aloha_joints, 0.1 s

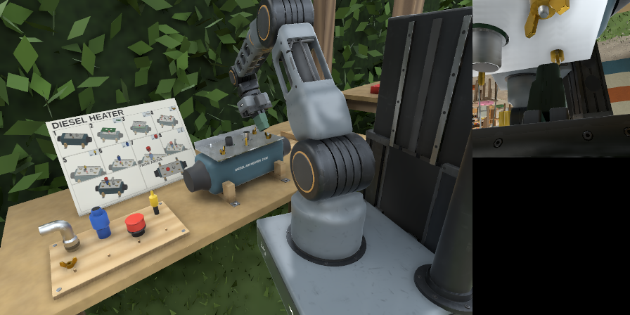R joints 86 29 90 -10 92 -16, 59 -404 171, -20 49 -85, -92 -38 0, 0. Torso joints 412. Base. Camera 308 394 429, -17 -90 -40, -97 22 -8
[1.497, 0.511, 1.563, -0.166, 1.601, -0.278, 0.00, 0.412, 0.000, 0.000, 0.000]

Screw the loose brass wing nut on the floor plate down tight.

[1.537, 0.368, 1.732, -0.110, 1.346, -0.299, 0.15, 0.412, 0.000, 0.000, 0.000]
